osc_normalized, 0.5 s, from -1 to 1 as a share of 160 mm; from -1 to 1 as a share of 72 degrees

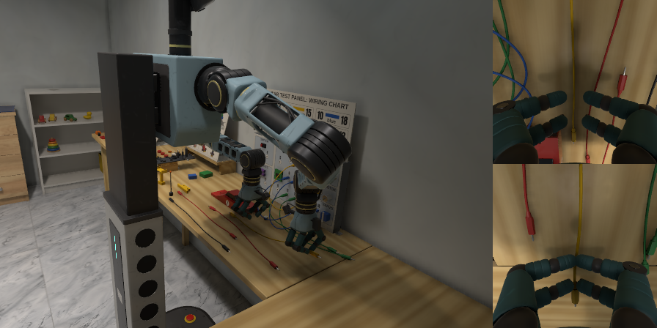R 283 -335 51, 0 -10 -99, 100 0 0, 0, tips 19 -5 110, 19 8 110, -19 10 109, -19 -9 109. L 283 -68 44, 0 -3 -100, -100 0 0, 18, tips 19 17 109, 19 -17 109, -19 -17 109, -19 17 109. Base. Camera -366 -887 593, 57 76 -31, 81 -59 5

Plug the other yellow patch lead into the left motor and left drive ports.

[0.015, -0.329, -0.011, 0.001, 0.000, 0.003, 1.00, 0.000, 0.000, 0.000, 0.000, 0.000, 0.000, 0.000, 0.000, 0.000, 0.000, 0.000, 0.000, 0.000, 0.001, -0.022, 0.002, 0.000, 0.005, 0.68, 0.000, 0.000, 0.000, 0.000, 0.000, 0.000, 0.000, 0.000, 0.000, 0.000, 0.000, 0.000, 0.000, 0.000, 0.000]
